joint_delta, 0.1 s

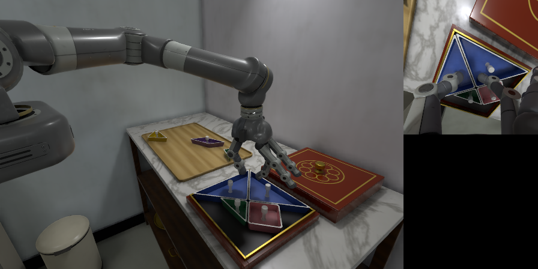R joints -27 86 -76 102 63 88 -20, 561 -228 893, 0 -4 -100, 17 -99 4, 30, tips 0 -28 176, 30 124 157, 0 26 178, -30 124 157. Torso joints 863. Camera 86 -511 1241, 64 67 -38, 70 -71 -5

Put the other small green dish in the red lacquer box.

R464505494466491512553501t500500500i500499501m500500500r500499501 T498
